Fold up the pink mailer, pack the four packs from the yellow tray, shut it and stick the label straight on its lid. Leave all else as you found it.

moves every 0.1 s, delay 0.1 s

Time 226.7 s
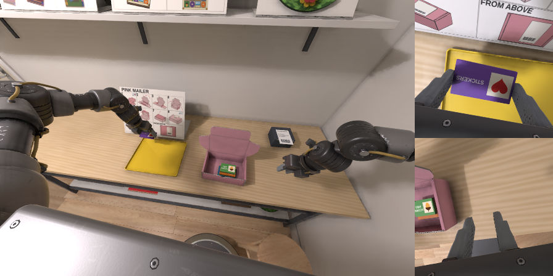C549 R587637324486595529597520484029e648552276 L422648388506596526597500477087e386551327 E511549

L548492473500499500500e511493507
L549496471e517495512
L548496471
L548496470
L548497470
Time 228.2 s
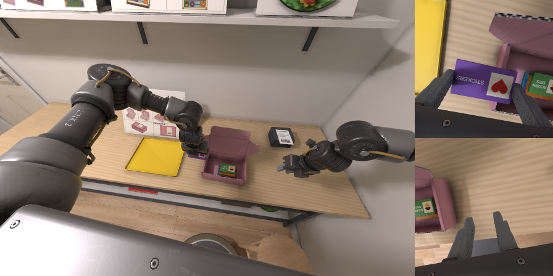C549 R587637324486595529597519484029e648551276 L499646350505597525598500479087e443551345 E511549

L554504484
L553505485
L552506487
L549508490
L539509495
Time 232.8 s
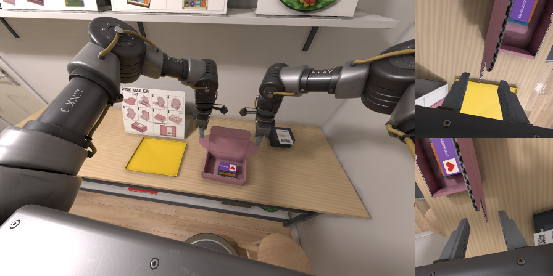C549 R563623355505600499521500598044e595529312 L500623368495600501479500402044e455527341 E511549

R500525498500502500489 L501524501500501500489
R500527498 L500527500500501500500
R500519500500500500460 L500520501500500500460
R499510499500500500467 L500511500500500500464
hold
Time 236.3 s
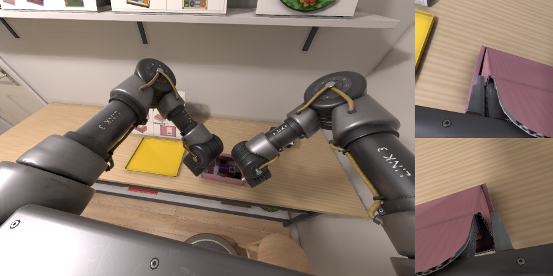C549 R549642334513580559596505472022e575543318 L504644346513580559598496483002e468546341 E511549

R506478480501500510500
R515484483502501520500
R521490486502502525518
R517493490500502524500e619526463
R510494494499501522500e620539446
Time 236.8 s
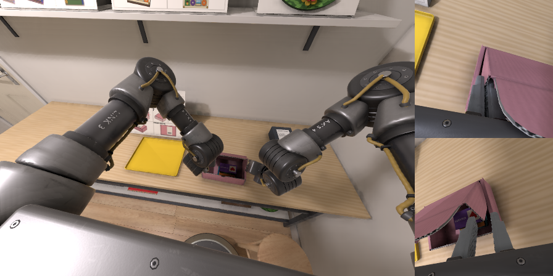C549 R555634325490579560589534471029e607542310 L503644345513580559598496483002e468546341 E511549

R505493497498500521500e609549432
R504493497497500525500e597555415
R506491497497500530500
R508488498497500534500
R507488499497500536500
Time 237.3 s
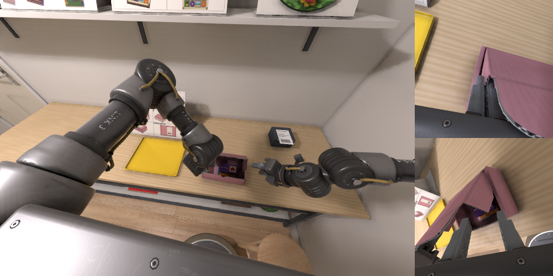C549 R558631324456570556565568466040e649565271 L504644346514580559598496483002e468547341 E511549

R504489500495499536500
R501491502491496534500
R498492503487493533500
R496494503484491532500
R495495503483490531500e494512508
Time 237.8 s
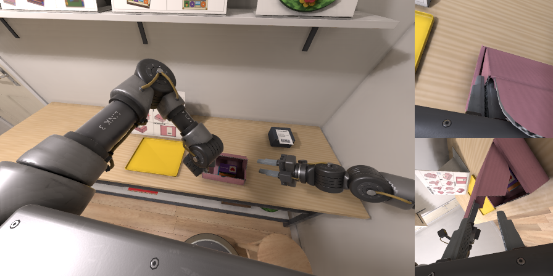C549 R558626324418541541520586454040e656572255 L504644346514580559598496483002e468547341 E511549

R494495504483490530500
R492495504483490530500
R491495504483490530500
R492496503485491527500
R494497503488493521500
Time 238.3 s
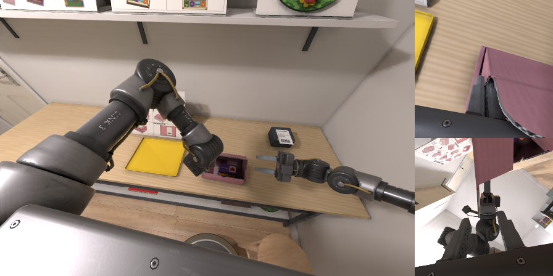C549 R555624326402501519488571430040e649585261 L504644346514580559598496483002e468547341 E511549

R496498502492495513500
R497498501497498506500
hold
hold
R500500499500500500500
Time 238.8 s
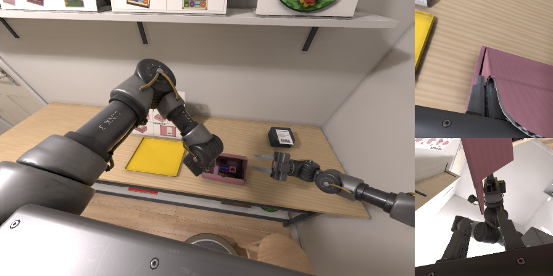C549 R553623327402491515483564425040e646591263 L504644346514580559598496483002e468547341 E511549

R499500500
R489499505499499500500
R478499510498499501491
R474499509
R478499506499500500460
R488499502
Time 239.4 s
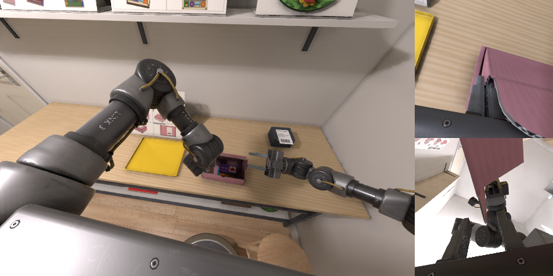C549 R545623330401490514483563424026e641594268 L504644346514580559598496483002e468547341 E511549

hold
R500500500
L500500500500500500520
hold
hold
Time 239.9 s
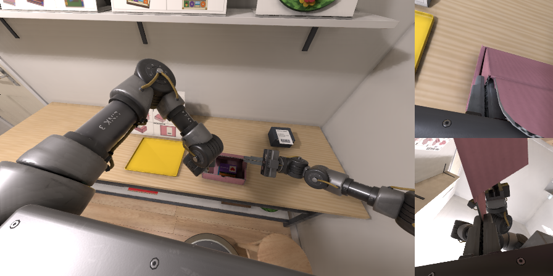C549 R544623331401490514483562424002e641594268 L504644346513580559598496483009e468547341 E511549

hold
hold
hold
L500498498
L498487489e515482494
L494476482e523472490
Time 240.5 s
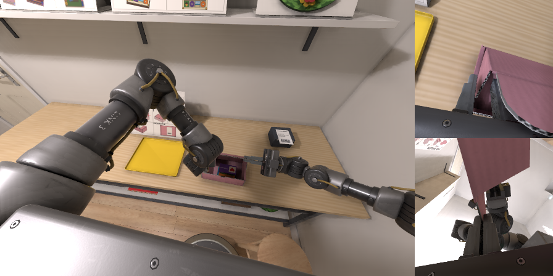C549 R544623331401490514483563424002e641594268 L504643345514580559598495483022e470544340 E511549

L483479488499500500500
L472490499496500500500
L465497514492501500500
L465497524488503499500
L477497534483504499500
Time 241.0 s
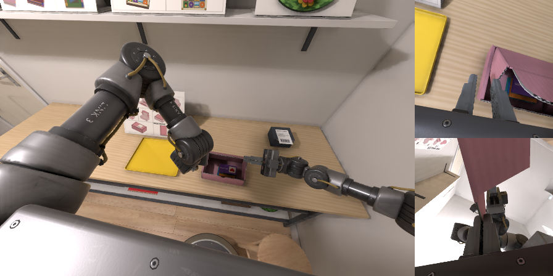C549 R544623331401490514483563424002e640594268 L492637344514584552598494482022e445538344 E511549

L495497543478505498500e419499494
L515500546477505497500
L531503545479505497540
L541509538482504498540
L547512531484504498540
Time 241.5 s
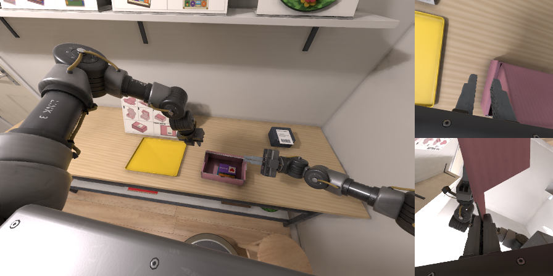C549 R544623331401490514483563424002e641594268 L496637365519596518597485479023e432541344 E511549

L550515518488503499540
L554516505493501499540
L556517495496500500540
L556517491497500500540
L551523490498501500531
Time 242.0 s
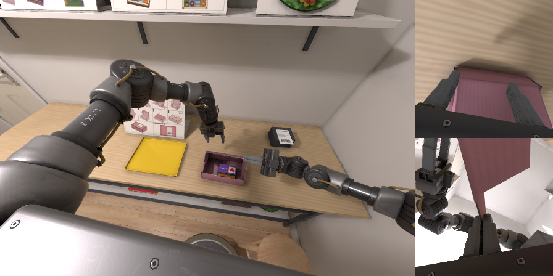C549 R543623331401490514483563424002e641594268 L523645370521598501596480478086e461551343 E511549

L543532489
L530536490500500500500
L517533492
L507526494
R500501500 L501520493
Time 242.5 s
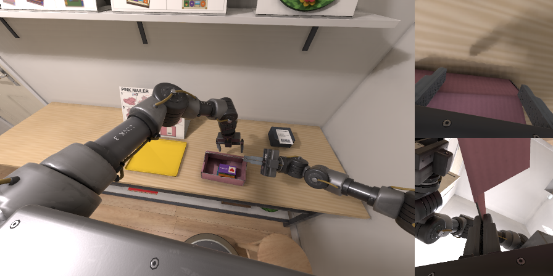C549 R543623331401490514483563424002e641594268 L539660365521598499595480478110e477564337 E511549

R500503497507500498500 L499512494
R499508493517500496500 L499505497
R498513489527500494500
R498517487535500492500e500492506 L500500500
R498520488540500491500e499491508
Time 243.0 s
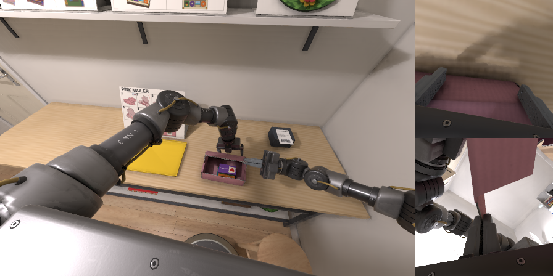C549 R543626327401492511487581443002e641592270 L539664363521598500595480478110e477566337 E511549

R498521489542500491500e498492509
R498522491542500491500
R498522494541501491500
R499522497541501491500
R499523499541501491500
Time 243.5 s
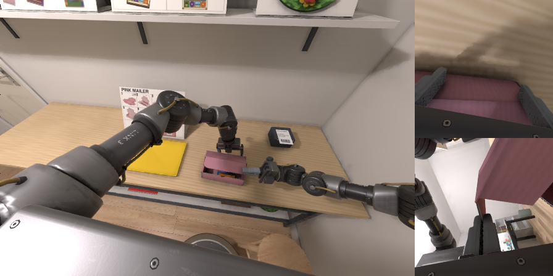C549 R542637322400501509502599512002e639591273 L539665363521598500595480478110e477567337 E511549

R500521502541501491500
R500520503539501491500
R501518505537501491500
R501516506534500492500e493499510
R501513507530500493500
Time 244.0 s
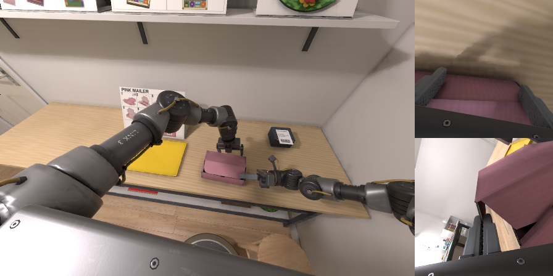C549 R542647323401509513515567572002e637591277 L539665363521598500595479478110e477567337 E511549

R501511507526501494500
R501508505518501496500
R500504503
R500498501494501501500
R499492497479501504500
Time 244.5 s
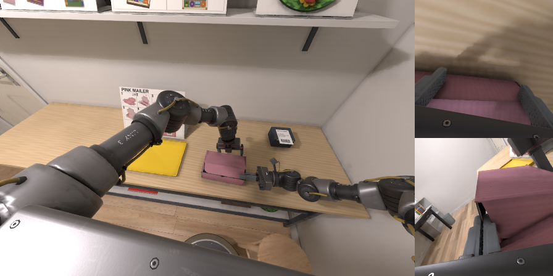C549 R542651325402511516519540590002e635591278 L539664364521598500595480478110e477566337 E511549

R499486496467501506500
R499481496461500508500
R499479498460500508500
R499478499461501508516
R500481501467501507500e505497496
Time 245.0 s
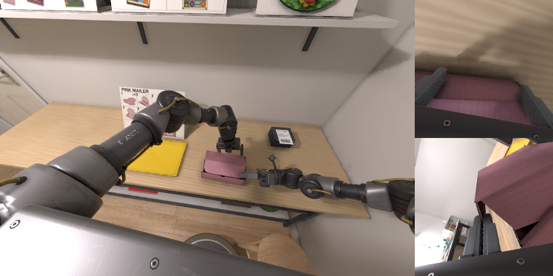C549 R542643323401507510511585552002e639590275 L539664364521598500595480478110e477566337 E511549

R500485502475501506500e503498497
R500490502485500503500e502499498
R500495500493500501504e501500498
R511498497
R528499494499500501500
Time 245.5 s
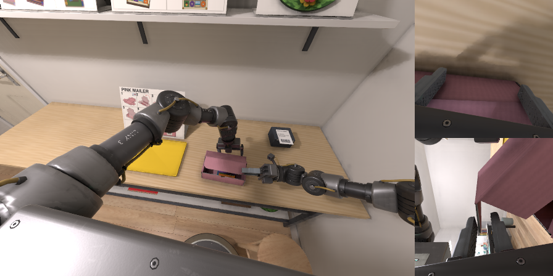C549 R542638323401503509505597523022e640589273 L539665363521598499595480478110e477566337 E511549

R530499493499500501500
R517500496
hold
hold
hold
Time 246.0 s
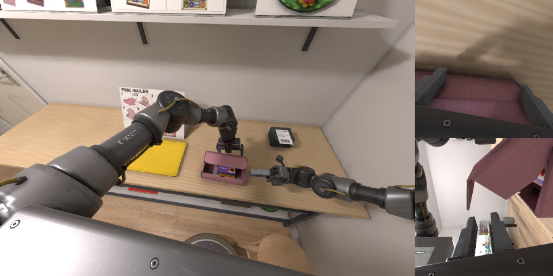C549 R551637322400503510505597522022e643587269 L539665363521598499595480478110e477567337 E511549

hold
R500498500501501499478
R500489504506504497500
R500479508512508494500
R499471511517511491500
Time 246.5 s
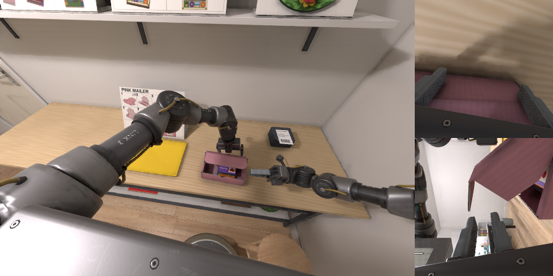C549 R551635323401505513508596527022e646584268 L539665363521598499595480478110e477567337 E511549

R497470512519513490500
R489476512520513489500
R480486512519512488500e500491506
R473494511517510489500
R473500509515509490500
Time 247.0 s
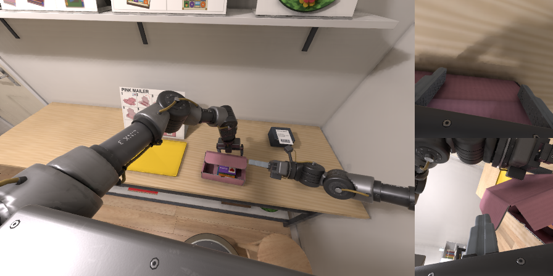C549 R545623329408515537534578552000e648577269 L539664363521598499595480478110e477566337 E511549

R482508504511505493500
R493513499508501495500
R499516496508499496500
R499517494510498495500
R498526490513497494500
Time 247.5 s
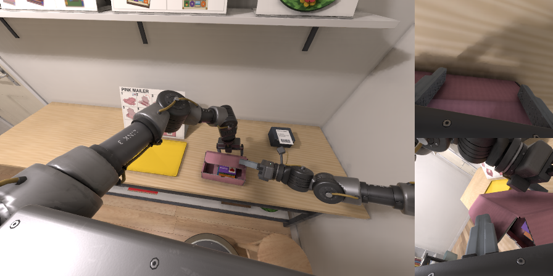C549 R539628330412517545545563564000e645582271 L539664363521598500595480478110e477566337 E511549

R497535487515497492500
R498533492517497491500e491517502
R499525498517497491500
R500520502517497491500
R500518504517497491500
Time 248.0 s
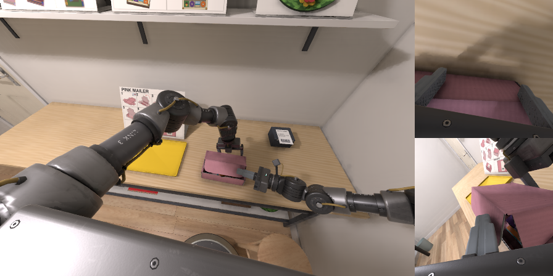C549 R538642326412517545548536580000e641590271 L539664364521598500595480478110e477566337 E511549

R501514505517497491500
R501510506516498491500
R501506505511499494500
R501503504
hold
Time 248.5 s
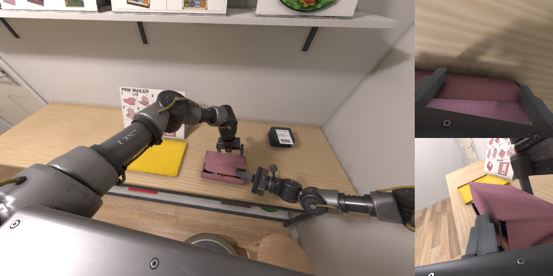C549 R538647327412517545546509588000e640592272 L539664364521598500596480479110e477566337 E511549

hold
hold
R500504503502500498500
R499507502504500497500
R499509501505500497500
R499510500504500497500
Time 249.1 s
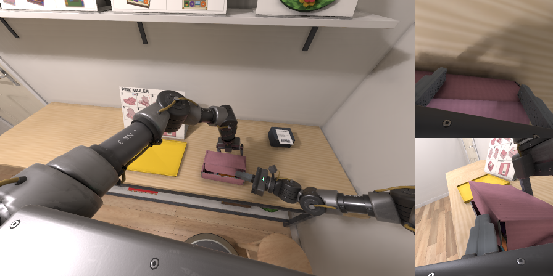C549 R538649327412517545546504589000e639593272 L539664364521598500595480478110e477566337 E511549

R499511498
R498512497
R499509498
hold
hold
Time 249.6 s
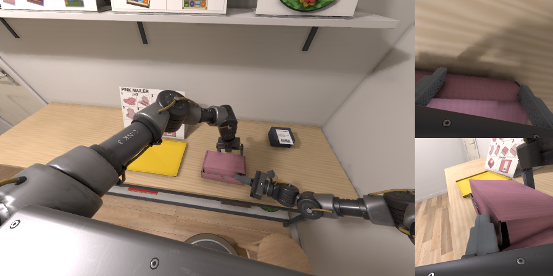C549 R538653325412517545545500589000e638596272 L539664364521598500595480478110e477566337 E511549

hold
R498494496499501498500
R497486491498500495500e508483503 L500499499
R497473492495499491500e513466508 L499488503
R499466498493499487500e513455513 L497475508500500500460
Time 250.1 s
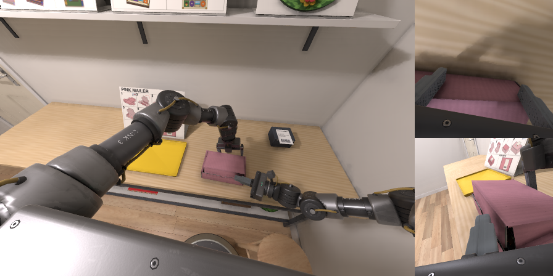C549 R537648322414525544545500589000e640589273 L539663364521598499595480478110e476565337 E511549

R497470513494499488500e505457520 L494461511500500500460e492469506
R494483526496499492500 L490453510500500500460e486463508
R493504526 L481453505e474461510
R495522517 L470461499501500500460
R498527507 L459475492503500500464
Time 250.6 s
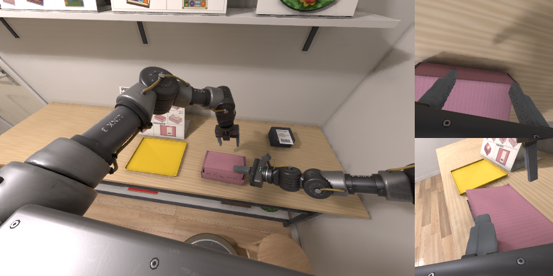C549 R535644331417538541544501590000e638580281 L531641367521598501595480478066e465548342 E511549

R499522502 L452487487504499500500
R500519500 L448495484504499500500
R500516500 L449497484503500500500
R500514500 L449498484503500501500
R500512500 L450498484504499501500
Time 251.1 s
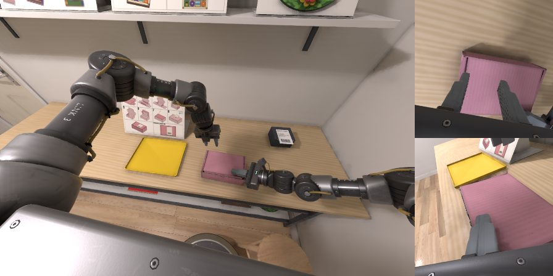C549 R535653331417537541544501590000e636586281 L506637360521597508596481478044e438542344 E511549

R500510500 L452498485504499501500e453492494
R500508500 L458498487503500500500e461494493
L468499490502500500500
L478500493
R501502500 L489500497
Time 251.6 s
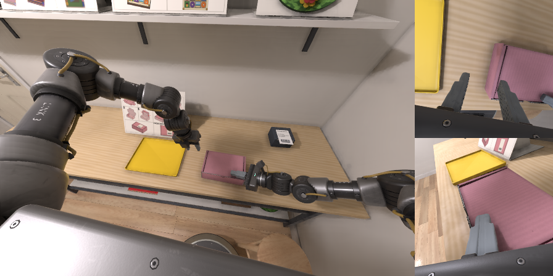C549 R535656332417537541544500590000e635589282 L487637354521597514596482478044e419541342 E511549

hold
hold
hold
hold
R502489500
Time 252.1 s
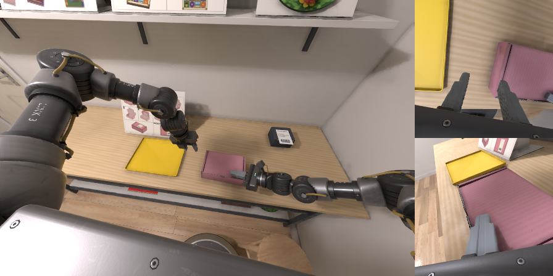C549 R535656332417537541545500590000e634588281 L486637354521597513596483478044e418540341 E511549

R506478502499501500536 L500500500
R517475508495507504500
R531484512489515509500e518491483
R543490518485521513500
R548495521483523515500
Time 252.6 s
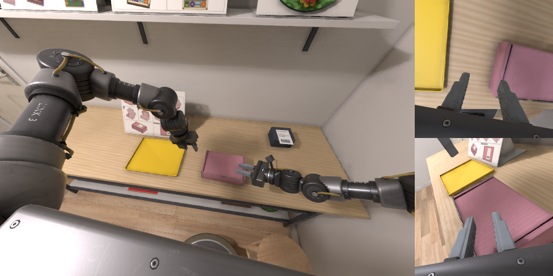C549 R546648336421535551559517579036e642583275 L486637354521597513596483478044e418540341 E511549

R551498522483523516500
R552499522484523518500
R551499522485522519500
R551499522486522520500
R551499522487522521500e506505484
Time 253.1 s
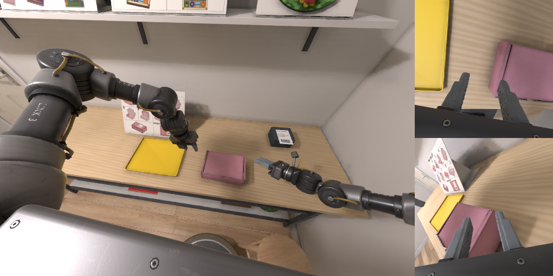C549 R572647347436529571571557542036e648585262 L486637354521597513596483478044e418540341 E511549

R551499521488522522500e505505486
R551499522489522523500e503507487
R552499522490521524500e501509488
R552498522492520525500e499510491
R551498521493520525500
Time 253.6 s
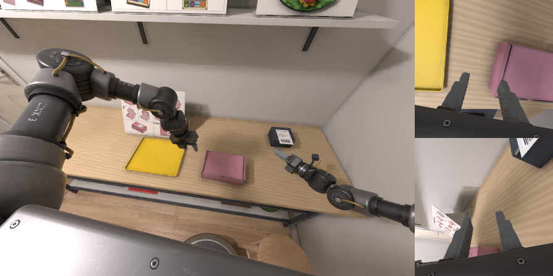C549 R599646358455520587548587505036e650589256 L486637354521597513596483478044e418540341 E511549

R550499522494519526500
R549500521495518527500
R542504518497516524500
R534509515497514519500
R521516509498508511500
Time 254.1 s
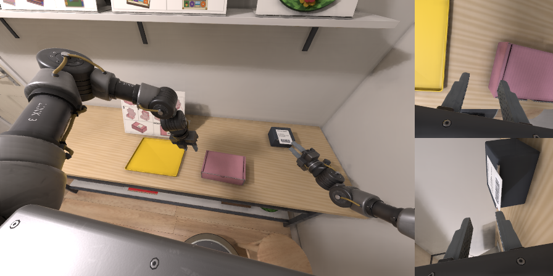C549 R622648368475512596506599489036e646597255 L486637354520597513596483478044e418540341 E511549

R508520504499503504500
R501515501
hold
hold
hold
R497501510
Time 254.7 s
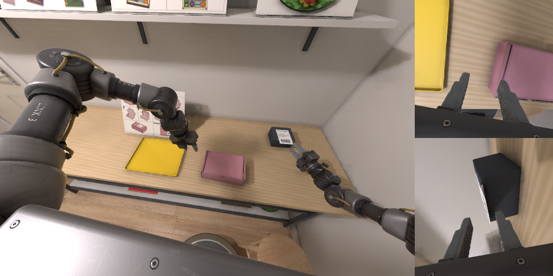C549 R625653369477512597503599488036e643601256 L486637354520597513596483478044e418540341 E511549

R495502520
R494502524
R495503521500500500491
R496502514
R498501507
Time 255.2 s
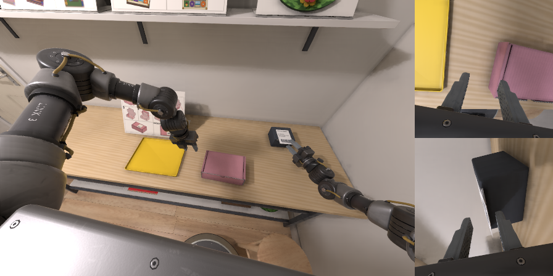C549 R623654378477512596503599488036e637604264 L486637354520597513596483478044e418540341 E511549

hold
hold
R500500500500500500473
hold
hold
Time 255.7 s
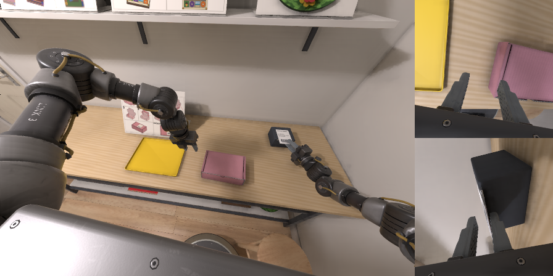C549 R622655379477512596503599488006e636604264 L486637354520597513596483478044e418540341 E511549

hold
R500499499
R500494499
R499487497
R499476494e519479494
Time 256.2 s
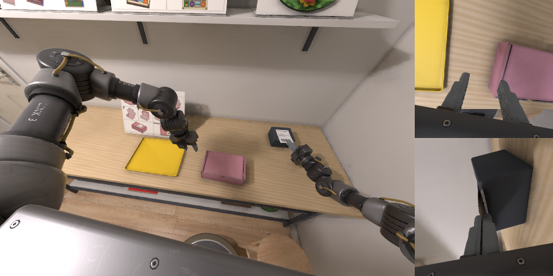C549 R622653379477512597502599488000e638603263 L486637354520597513596483478044e418540341 E511549

R499467492
R500468493
R499475495
R499486498
R499494500500500500500
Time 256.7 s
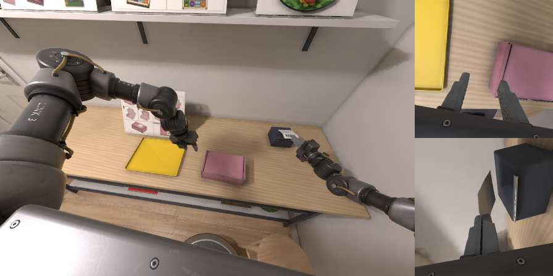C549 R622639376477512597503599488000e646593260 L486637354520597513596483478044e418540341 E511549

hold
hold
hold
R486500493
R471500486500501500500
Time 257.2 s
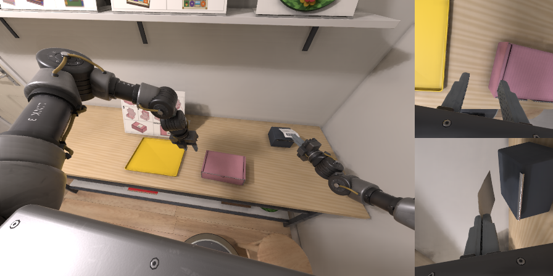C549 R622639376477512597503599488000e647593259 L486637354520597513596483478044e418540341 E511549

R458501480
R453501477500502500500
R449500476e495511498
R449500476500501500500e492513501
R449500477501501500500e488517502
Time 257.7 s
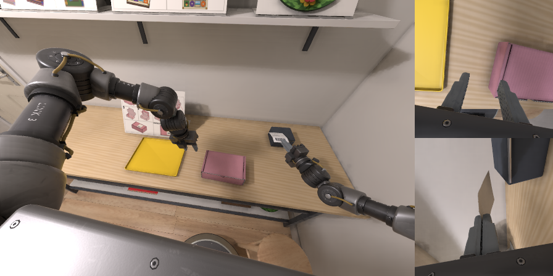C549 R599639365480512597502599488000e645597257 L486637354520597513596483478044e418540341 E511549

R449500477501501500500
R449500476500502500500
R449500476 L502500500
R449501476500501500500 L512501501501500502500
R449500476501501500500e468532504 L524503501501500504500
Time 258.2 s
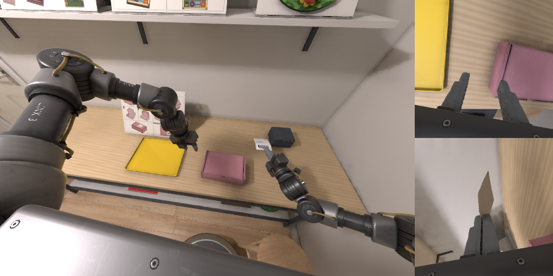C549 R573639354482513598502599488000e635610257 L486637354520597513596483478044e420540342 E511549

R450500476501502500500 L538505502501499505500
R450501476500502501500 L546506503501499506500
R450500477500502501500 L550506503502499507500
R449501476 L550506502502500507500e570501498
R451506477e448537480 L549507501502500506500
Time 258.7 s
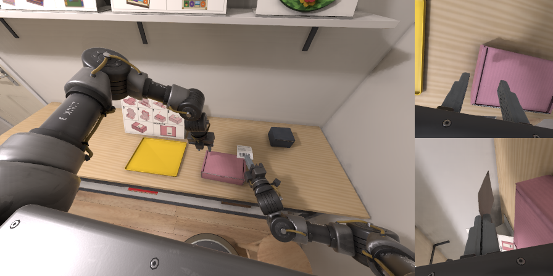C549 R547639341485512598501599488000e614628257 L507640355510598515597493478044e451542344 E511549

R456513479501502500500e449535469 L549509500501499506500
R473522487e465523474 L545511497
R489526494 L540513495501500501500
R499524499 L530512496
R500517501 L520509497
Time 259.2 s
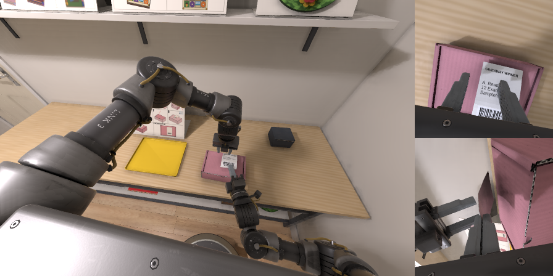C549 R532649335487512598501599489000e599638247 L530645354503599517598500479044e476547338 E511549

R500510500 L510504498
hold
hold
hold
R500500500499500500500
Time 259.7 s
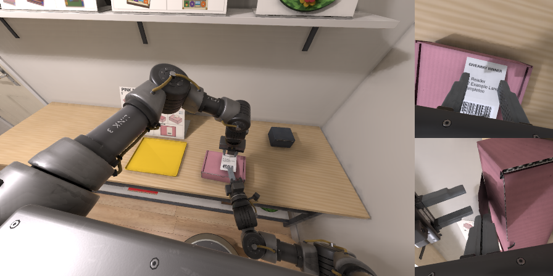C549 R532652335487512598501599488000e599639247 L534647353504598517598500479044e479548337 E511549

hold
L500500500
L500506500
L501518500
L501525501
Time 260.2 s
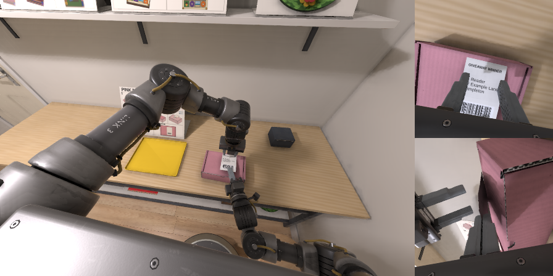C549 R532652335487512598501599488000e599639247 L534648353504598517598500479044e479551337 E511549

R500500501 L501522501
L500516500
L500512499
L500508500
hold
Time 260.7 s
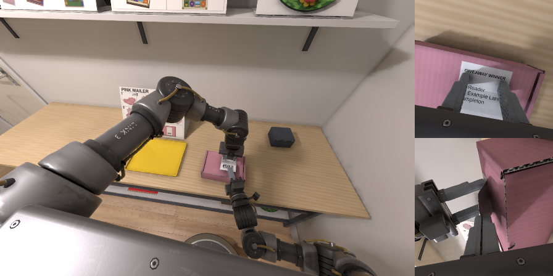C549 R532652335487512598501599488000e599638247 L535657353504598517598500479044e480556337 E511549

R500500499500500500516
hold
hold
hold
hold
